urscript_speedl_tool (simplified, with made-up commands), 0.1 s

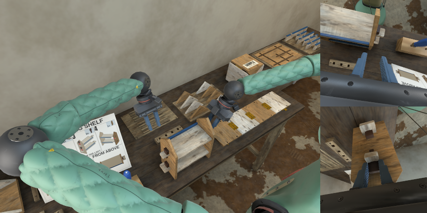R 210 859 691, -48 83 -31, 54 0 -84, 24. L -48 784 640, 25 90 -36, -85 2 -53, 32. Base. Camera 1045, -2 72 69, 100 3 0

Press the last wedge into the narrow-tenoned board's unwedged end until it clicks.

right: speedl(in_tool([-0.015, -0.012, -0.025, 0.01, -0.07, 0.00]), a=5)
right: rq_move(255)
left: speedl(in_tool([0.000, 0.000, 0.000, 0.00, 0.00, 0.00]), a=5)
left: rq_move(181)
set_base([0.000, 0.000, 0.00])
